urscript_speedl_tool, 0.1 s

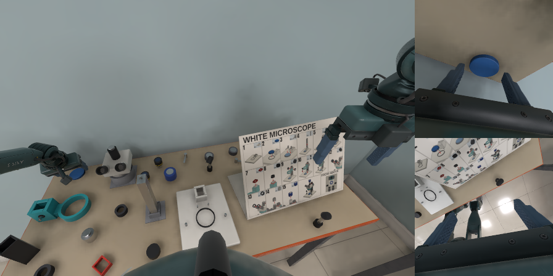R 305 280 248, -1 100 0, 100 1 -2, 110. L -563 581 444, -21 91 36, -88 -1 -48, 73. Base. Camera 610, 0 66 75, 100 0 0

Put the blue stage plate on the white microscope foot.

speedl(in_tool([0.000, 0.000, 0.000, 0.00, 0.00, 0.00]), a=5) # right
rq_move(0) # right
speedl(in_tool([0.001, -0.001, 0.019, 0.00, 0.00, 0.00]), a=5) # left
rq_move(87) # left
set_base([0.000, 0.000, 0.00])
